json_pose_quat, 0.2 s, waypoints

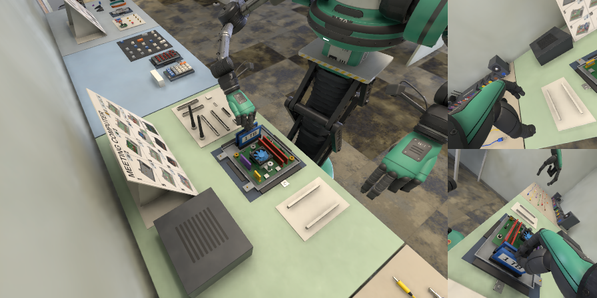R 400 -94 84, 2 11 -99, 16 98 12, 0, tips 15 43 123, 24 50 125, 6 50 124, -10 41 60, -21 41 54. L 412 329 212, 1 -1 -100, -100 1 -1, 68, tips 15 -5 125, 23 -88 126, 6 -89 126, -10 -40 66, -21 -39 59. Base. Camera 846 295 703, -39 -47 -79, -72 69 -5
{"right": {"position": [0.400, -0.094, 0.084], "rotation": [0.007, 0.079, 0.995, 0.058], "gripper": 0.000, "thumb": [0.015, 0.043, 0.123], "index": [0.024, 0.050, 0.125], "middle": [0.006, 0.050, 0.124], "ring": [-0.010, 0.041, 0.060], "little": [-0.021, 0.041, 0.054]}, "left": {"position": [0.412, 0.329, 0.212], "rotation": [0.001, 0.703, -0.712, 0.005], "gripper": 0.068, "thumb": [0.015, -0.005, 0.125], "index": [0.023, -0.088, 0.126], "middle": [0.006, -0.089, 0.126], "ring": [-0.010, -0.040, 0.066], "little": [-0.021, -0.039, 0.059]}, "base": [0.000, 0.000, 0.000]}

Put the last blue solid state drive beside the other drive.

{"right": {"position": [0.400, -0.095, 0.073], "rotation": [0.004, 0.079, 0.995, 0.055], "thumb": [0.020, 0.075, 0.106], "index": [0.019, 0.034, 0.117], "middle": [0.005, 0.036, 0.116], "ring": [-0.010, 0.042, 0.058], "little": [-0.021, 0.041, 0.053]}, "left": {"position": [0.413, 0.329, 0.212], "rotation": [0.001, 0.703, -0.712, 0.004]}}
